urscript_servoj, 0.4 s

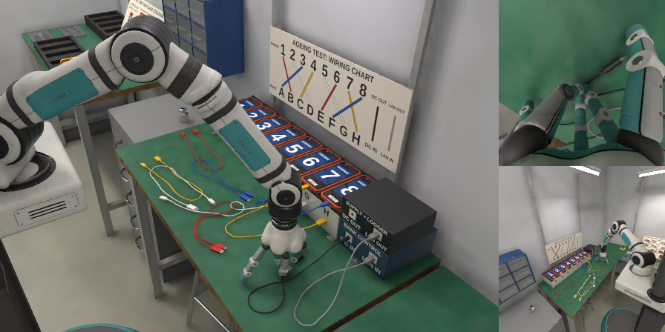R joints 34 55 90 0 35 50, 544 -321 18, 1 0 -100, 11 -99 0, 0, tips 0 -4 147, 94 -30 143, 4 6 150, -7 5 146, -97 -31 141. Torso joints 737. Base. Camera 74 -950 861, 42 71 -57, 85 -52 -1
servoj([0.5878, 0.9535, 1.5675, 0.0056, 0.6090, 0.8677])
rq_move(255)
set_thumb([0.000, -0.004, 0.147])
set_index([0.094, -0.030, 0.143])
set_middle([0.004, 0.006, 0.150])
set_ring([-0.007, 0.005, 0.146])
set_little([-0.097, -0.031, 0.141])
set_torso([0.737])
set_base([0.000, 0.000, 0.0000])

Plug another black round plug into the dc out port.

servoj([0.6026, 0.9305, 1.6332, 0.0048, 0.5764, 0.8638])
rq_move(233)
set_thumb([0.000, 0.018, 0.132])
set_index([0.089, -0.029, 0.145])
set_middle([-0.011, -0.015, 0.135])
set_ring([0.005, -0.007, 0.136])
set_little([-0.094, -0.030, 0.143])
set_base([0.000, 0.000, -0.0001])
